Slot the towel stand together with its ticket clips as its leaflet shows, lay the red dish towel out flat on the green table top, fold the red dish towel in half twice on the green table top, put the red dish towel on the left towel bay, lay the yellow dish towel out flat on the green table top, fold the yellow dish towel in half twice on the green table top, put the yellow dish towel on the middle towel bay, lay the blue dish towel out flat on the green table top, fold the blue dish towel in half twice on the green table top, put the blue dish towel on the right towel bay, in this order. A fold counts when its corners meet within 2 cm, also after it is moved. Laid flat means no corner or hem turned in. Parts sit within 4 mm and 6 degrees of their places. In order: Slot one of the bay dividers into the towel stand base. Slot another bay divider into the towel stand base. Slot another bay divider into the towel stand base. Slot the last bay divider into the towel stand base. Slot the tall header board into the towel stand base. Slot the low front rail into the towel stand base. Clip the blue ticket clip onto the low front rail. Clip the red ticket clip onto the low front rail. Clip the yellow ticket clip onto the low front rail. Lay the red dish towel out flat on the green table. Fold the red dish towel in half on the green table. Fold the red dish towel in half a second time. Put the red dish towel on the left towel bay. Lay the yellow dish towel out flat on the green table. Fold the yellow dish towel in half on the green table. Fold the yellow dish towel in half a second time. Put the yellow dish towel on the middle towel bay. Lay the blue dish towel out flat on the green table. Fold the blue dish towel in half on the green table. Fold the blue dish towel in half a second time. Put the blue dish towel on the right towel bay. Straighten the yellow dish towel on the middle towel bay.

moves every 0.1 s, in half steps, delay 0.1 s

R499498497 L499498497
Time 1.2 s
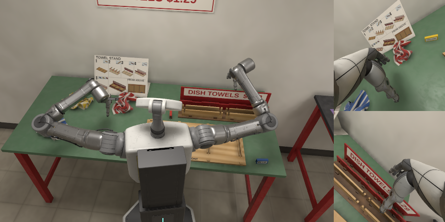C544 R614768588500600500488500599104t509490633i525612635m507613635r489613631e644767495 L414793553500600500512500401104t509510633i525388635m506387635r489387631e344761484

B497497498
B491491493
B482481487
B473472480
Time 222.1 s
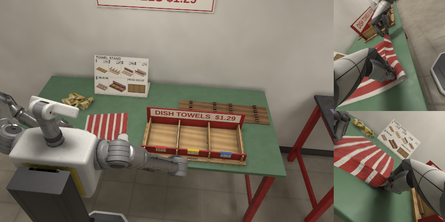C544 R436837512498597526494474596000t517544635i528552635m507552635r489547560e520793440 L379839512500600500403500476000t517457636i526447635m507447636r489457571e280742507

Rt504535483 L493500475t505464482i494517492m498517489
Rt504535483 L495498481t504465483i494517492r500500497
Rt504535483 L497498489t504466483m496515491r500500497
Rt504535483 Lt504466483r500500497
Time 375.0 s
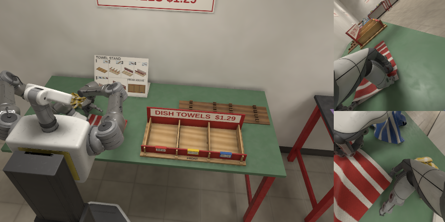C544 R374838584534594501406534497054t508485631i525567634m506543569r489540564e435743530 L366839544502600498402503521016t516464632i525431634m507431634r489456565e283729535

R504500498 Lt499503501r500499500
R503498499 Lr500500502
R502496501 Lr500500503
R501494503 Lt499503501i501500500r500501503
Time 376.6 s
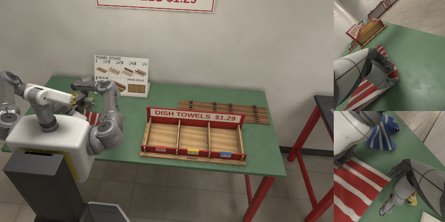C544 R366827588535594501406535497056t508485631i526572636m506543569r489540564e426738530 L366839544502600499402502522023t515470634i526432635m507430635r489456570e283728535

hold
R502494501
hold
R503500499
R503506499
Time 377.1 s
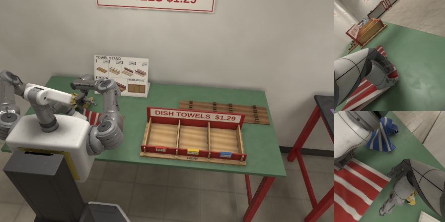C544 R366826588535594501406535497056t508485631i526572636m506543569r489540564e426738530 L366839545502600499402502522023t515470634i526432635m507430635r489456571e283728535

R503514499
R502518497
R501520494
R502518492
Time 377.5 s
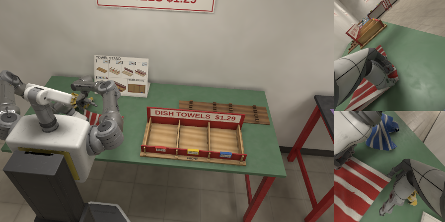C544 R366829588534594501406534497056t508485631i525570636m506543569r489540564e425740530 L366839544502600499402502522023t515470634i526432635m507430635r489456571e283728535

R502516492
R502516492
R502516492
R502514492
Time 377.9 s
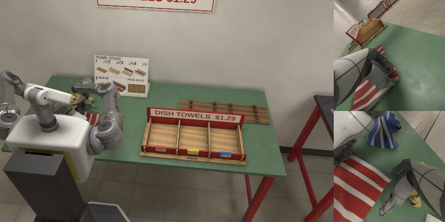C544 R366833587534594501406534497055t508485631i525570636m506543569r489540564e425743529 L366839544502600499402502522023t515470634i526432635m507430635r489456571e283728535

R501510491e491508495
R500504488e494502499
R500500488e496500500
R502498492
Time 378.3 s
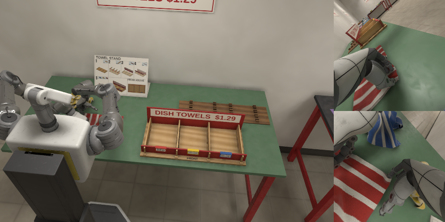C544 R365836585534594501406534497055t508485631i525570636m506543569r489540564e425744529 L366839544502600499402502521023t515470634i526432635m507430635r489456571e283728535

R501498494
hold
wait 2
R500498496
R498498496
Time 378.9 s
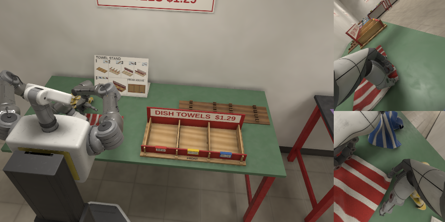C544 R365836585534594501406534497055t508485631i525570636m506543569r489540564e425743529 L366839544502600499402502521023t515470634i526432635m507430635r489456571e283728535

R492500498
R489500499
R486498501
R483496502
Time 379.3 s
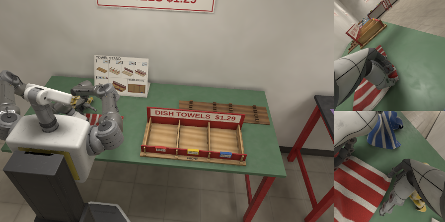C544 R363837585534594501406534497055t508485631i525569636m506543569r489540564e423744528 L366839544502600499402502521023t515470634i526432635m507430635r489456571e283728535

R483496502
R484498500
R488498500
R492496498e476520489
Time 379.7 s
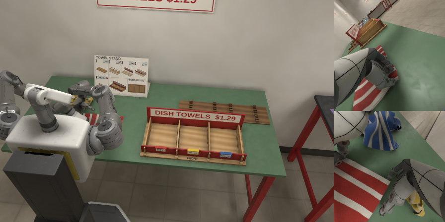C544 R359837586534594501406534497055t508485631i525569636m506543569r489540564e416747526 L366839544502600499402502521022t515470634i526432635m507430635r489456571e283728535

R498496496
hold
R502498497
hold
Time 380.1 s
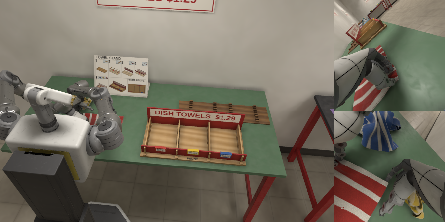C544 R358837586534594501406534497055t508485631i525569636m506543569r489540564e415749525 L366839544502600499402502521022t515470634i526432635m507430635r489456571e283728536

hold
R503496495
hold
R503494495
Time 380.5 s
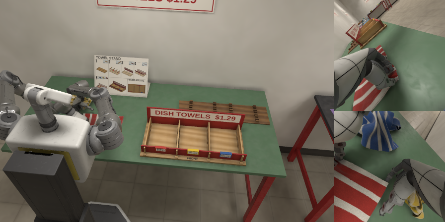C544 R358837586534594501406534497055t508485631i525569636m506543569r489540564e414749525 L366839544502600499402502521022t515470634i526432635m507430635r489456571e283728536

R502492497
R504482500e500506496
R506470501
R513460501501502503500
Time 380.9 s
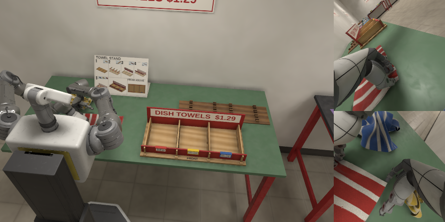C544 R358835587534594501406534497055t508485631i525569636m506543569r489540564e415749525 L366839544502600499402502521022t515470634i526432635m507430635r489456571e283728536

R521448500501504503500
R533448498501510505500
R545458489502518508500
R541474484500518507500
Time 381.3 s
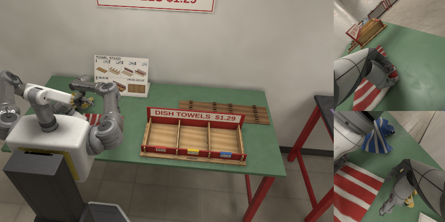C544 R363825588532595501405532503055t508485631i525569636m506543569r489540564e426743529 L366839544502600499402502521022t515470634i526432635m507430635r489456571e283728536

R522488490500510504500
hold
hold
hold
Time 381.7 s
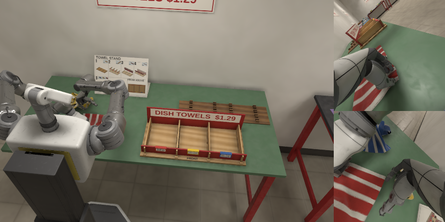C544 R367823586529596499405529509055t508485631i525569636m506543569r489540564e438739531 L366839544502600499402502521022t515470634i526432635m507430635r489456571e283728535

hold
R529496486501514505500t501510503i501509500m500497518r500503508
R553494475502526513500t502513503m500517557e590484501
R567492472503532515500t502515502m501537564
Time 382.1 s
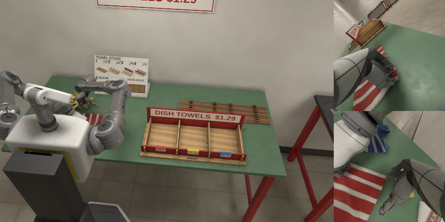C544 R370823585527596497405527516051t509490633i525574636m506540578r489542568e441739531 L366839544502600499402502522022t515469634i526431635m507430635r489456571e283728535

R565492471502532513500t502513501m501539545
R561494466502532513500t502510500
R558496464502534513500t502510500
R554502457503534511500t502510500
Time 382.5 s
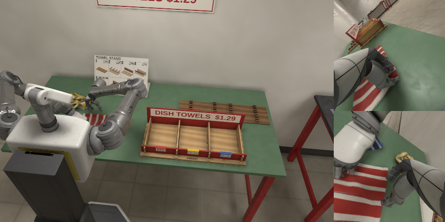C544 R382821579516599495409517538056t511506634i526578636m507578635r489543572e464734529 L366839544502600499402502521022t515469634i526432635m507430635r489456571e283728535

R550504453504534509500t502510500
R546508448503534506500t502511500
R545510445504534505500t501506500
R542510446504534505500t501506500
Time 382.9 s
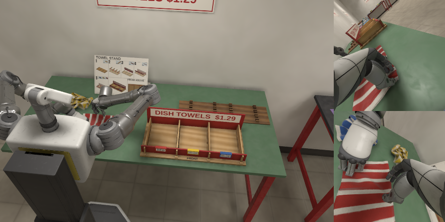C544 R393822569508600495421510561044t513518634i526578636m507578635r489543572e483739522 L366839544502600499402502521022t515470634i526432635m507430635r489456571e283728535

R544510447504534505500t500503500i499499500m500499500r500500499
R544510447505536503500t500507499i499496499m500497499r500500498
R544510447505536503500t500501500i500500499m500501500r501500500
R542510446505534503500i500501500m500501500r500500501
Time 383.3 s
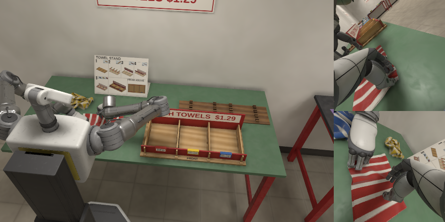C544 R402824558503600497439504579037t514524634i525576635m507577635r489544570e496751511 L366839544502600499402502521022t515470634i526432635m507430635r489456571e283728535

R542512446505534503500r500500501
R540512449505532503500e531538453
R535510455503528502500
R525508468502520501500
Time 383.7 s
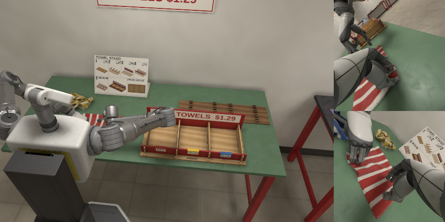C544 R411826548500600501460499592040t514523634i525578635m507578635r489543571e505761500 L366839544502600499402502521022t515470634i526432635m507430635r489456571e283728535

R516504479502514501500
R508502491
hold
hold
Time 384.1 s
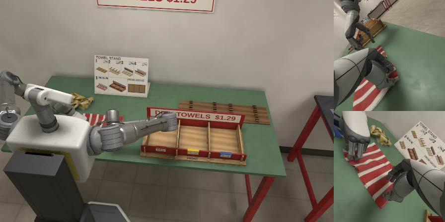C544 R414827544499600502468498595040t514523634i525578635m507578635r489543571e508765495 L366839544502600499402502521022t515470634i526432635m507430635r489456571e283728535

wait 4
R498500499
hold
hold
hold
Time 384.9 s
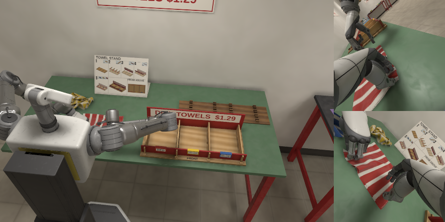C544 R413828544499600502468498595040t514523634i525578635m507578635r489543571e507765495 L366839544502600499402502521022t515470634i526432635m507430635r489456571e283728535

R501500498500504500500
R503504499500510500500
R505510499500518500500
R505514499500526500500
R508518498500532500500
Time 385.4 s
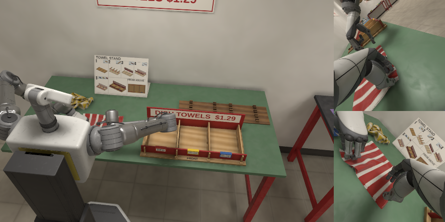C544 R414829544499600502475498597040t514523634i525578635m507578635r489543571e506767495 L366839544502600499402502521022t515470634i526432635m507430635r489456571e283728535

R510520499500534500500e477532500
R509520501500534500500
R507520500499530497500
R505520499499522497500
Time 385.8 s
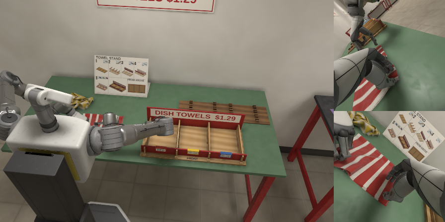C544 R416833544499600501499499600040t514523634i525578635m507578635r489543571e502774494 L366839544502600499402502521022t515470634i526432635m507430635r489456571e283728535

R504518498501514498500
R501516498
R501516498
R501510498500500500500
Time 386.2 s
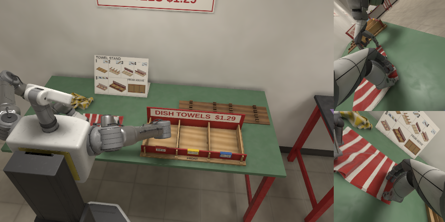C544 R417837544500600501511499599040t514523634i525578635m507578635r489543571e499779493 L366839544502600499402502521022t515470634i526432635m507430635r489456571e283728535

R501506498
hold
hold
hold
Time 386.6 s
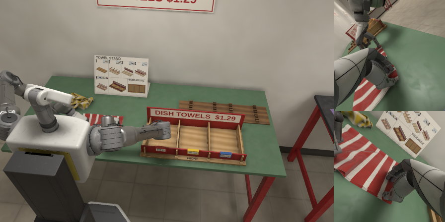C544 R417839544500600501511499599040t514523634i525578635m507578635r489543571e499780492 L366839544502600499402502521022t515470634i526432635m507430635r489456571e283728535

L497504498500498500500t500501500i500499500m500499500
L492504498t499504500i500495500m500495500
Rt500501500 L488502498500496500500t499508500i500491500m500492500r500500501
L485502498501494498500t498510500i500490500m500491500
L484502500501494498500t498509501i500492501
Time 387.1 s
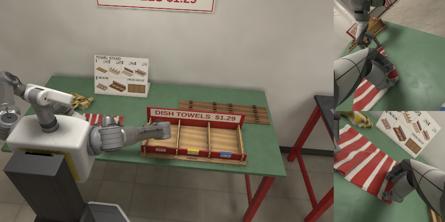C544 R417839544500600501511499599040t514523634i525578635m507578635r489543571e499780492 L365839544502600499402502519031t515472634i526425635m507425635r489456571e282728535

L485502503500494500500t499508501i500494501
L485502503500494500500t499507501
L486502501500494500500t499508500i500496500
L487502499500494500500t499508501i500497500
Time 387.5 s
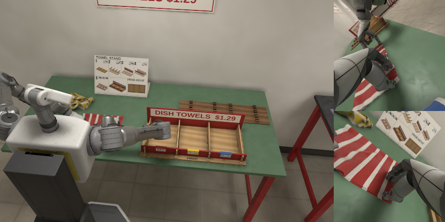C544 R417839544500600501511499599039t514523634i525578635m507578635r489543571e499780492 L362839545502600500401502515039t514476634i525420636m507420635r489456571e278728533

L489502499
L494502499
Lt500498500i500501500m500501500
Lt501492499i500504500m500503500r500500497
Lt501490498i500506499m500504499
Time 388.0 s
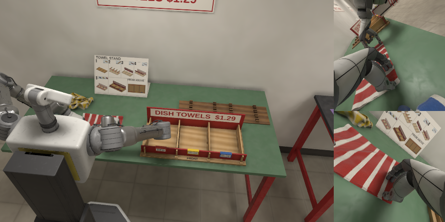C544 R417839544500600501511499599039t514523634i525578635m507578635r489543571e499780492 L360839545502600500401502513043t514479634i525418635m507420635r489456571e277728532

Lt501491498r500500497
Lt500496500m500502500r500500497
Lt499501501m500500501r500500497
Li500500501r500500497
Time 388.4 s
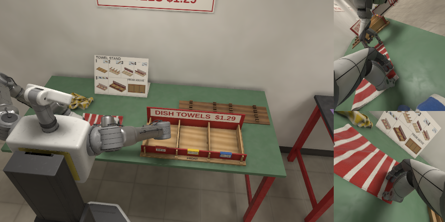C544 R417839544500600501511499599039t514523634i525578635m507578635r489543571e499780493 L360839545502600500401502513031t515470633i526423635m507424634r489456568e276729532

Li500500501r500499498
Lr500499500
R500500500 Li500501500m500501500r500500502
R499500502 L499502502r500500503 B499500500
R499500506 L497502505 B497499500
